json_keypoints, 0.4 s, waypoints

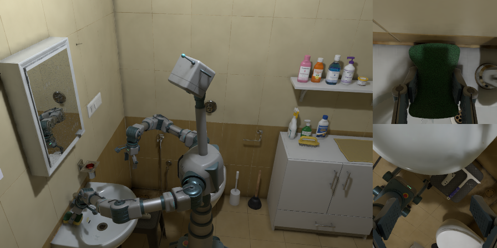R 453 -71 1036, 13 12 -99, 70 -71 1, 96. L 728 200 828, 50 2 -87, 2 -100 -1, 46. Base. Camera -68 1339 2162, 11 -86 -50, -99 -13 1
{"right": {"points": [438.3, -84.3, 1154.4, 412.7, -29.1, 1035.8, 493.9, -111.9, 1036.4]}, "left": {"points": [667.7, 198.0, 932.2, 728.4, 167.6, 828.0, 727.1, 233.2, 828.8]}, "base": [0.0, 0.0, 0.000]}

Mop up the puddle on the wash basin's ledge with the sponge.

{"right": {"points": [439.2, -84.5, 1154.1, 413.5, -29.2, 1035.6, 494.6, -112.1, 1036.1]}, "left": {"points": [655.9, 192.8, 927.7, 715.8, 162.7, 823.1, 714.8, 226.8, 823.7]}, "base": [-0.1, 0.1, 0.000]}
